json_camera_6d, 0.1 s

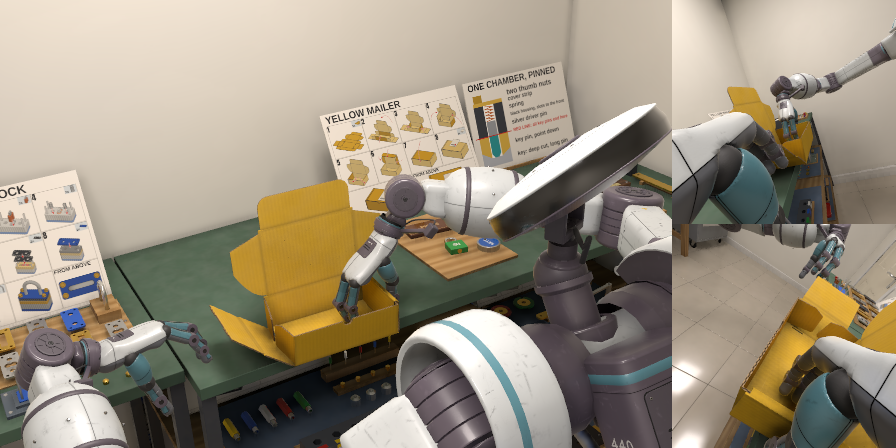R 77 181 1726, 15 87 47, -89 33 -32, 56, tips 21 20 153, 30 96 154, 6 96 154. L -269 272 1493, 61 62 50, -53 79 -32, 91, tips 21 8 153, 30 -102 155, 6 -105 155. Base. Camera 1849, -5 -89 -45
{"right": {"position": [0.077, 0.181, 1.726], "rotation": [0.430, 0.374, -0.821, -0.890, 0.328, -0.317], "gripper": 0.056, "thumb": [0.021, 0.020, 0.153], "index": [0.030, 0.096, 0.154], "middle": [0.006, 0.096, 0.154]}, "left": {"position": [-0.269, 0.272, 1.493], "rotation": [0.591, 0.064, -0.804, -0.527, 0.785, -0.325], "gripper": 0.091, "thumb": [0.021, 0.008, 0.153], "index": [0.030, -0.102, 0.155], "middle": [0.006, -0.105, 0.155]}, "base": [0.000, 0.000, 0.000]}

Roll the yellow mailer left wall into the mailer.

{"right": {"position": [0.078, 0.187, 1.730], "rotation": [0.429, 0.376, -0.821, -0.888, 0.342, -0.307], "gripper": 0.058, "thumb": [0.021, 0.020, 0.153], "index": [0.030, 0.101, 0.155], "middle": [0.005, 0.096, 0.155]}, "left": {"position": [-0.271, 0.266, 1.513], "rotation": [0.555, 0.132, -0.822, -0.538, 0.811, -0.232], "gripper": 0.084, "thumb": [0.021, 0.010, 0.153], "index": [0.030, -0.091, 0.155], "middle": [0.006, -0.094, 0.155]}, "base": [0.000, 0.000, 0.000]}
